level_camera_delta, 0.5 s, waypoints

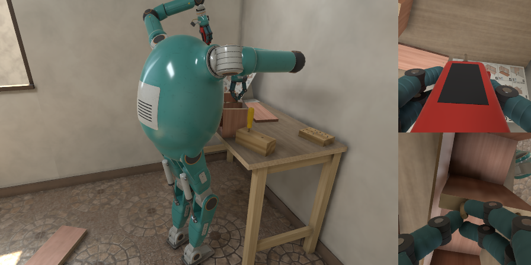R 214 377 1326, -3 100 -1, -95 -3 -32, 0, tips 0 -10 145, 12 8 146, -12 1 144. L 48 95 1673, 22 95 22, -46 -10 88, 35, tips 0 26 144, 12 -26 146, -12 -26 146. Base. Camera 1325, 0 41 91, 100 -1 0

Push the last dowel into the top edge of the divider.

R500500500500500500513t500493500i500506500m500512502 L500499499500500500485t500457476i500540480m500539481
